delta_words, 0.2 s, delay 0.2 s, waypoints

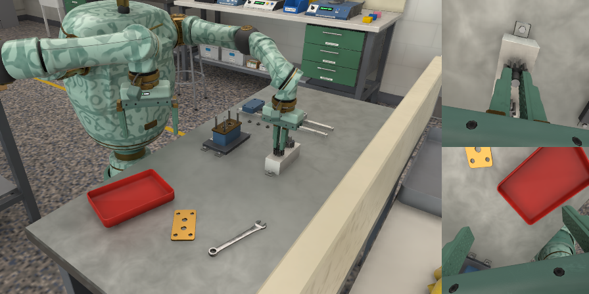R -173 415 772, 0 100 -1, -99 0 -16, 110. L 177 545 924, -1 100 0, -80 -1 60, 11. Base. Camera 629, 0 51 86, 100 0 0

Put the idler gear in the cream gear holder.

R away 1 tipaway 0 L left 1 down 6 tipaway 0 close 11
